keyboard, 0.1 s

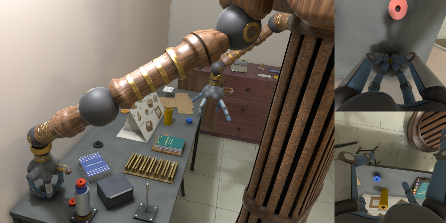R 317 746 1469, 0 100 0, -77 0 -64, 119, tips 0 -69 179, 146 0 158, 0 69 179, -146 0 157. L -439 868 857, -1 100 0, 52 0 -85, 14, tips 0 16 179, 16 0 179, -1 -17 179, -16 0 179. Base. Camera 878, 3 46 89, 100 -7 0

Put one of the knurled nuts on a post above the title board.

R> x1 L> r5 x14
